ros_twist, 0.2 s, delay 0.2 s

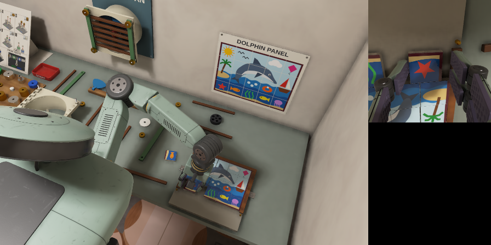R 458 -242 38, 0 16 -99, 0 99 16, 54. Base. Camera -91 -403 1040, 61 23 -76, 39 -92 4

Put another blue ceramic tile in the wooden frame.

twist: {linear: {x: 0.001, y: 0.013, z: 0.001}, angular: {x: 0.00, y: 0.00, z: 0.00}}
gripper: {position: 0.054}
cmd_vel: {linear: {x: 0.000, y: 0.000}, angular: {z: 0.00}}
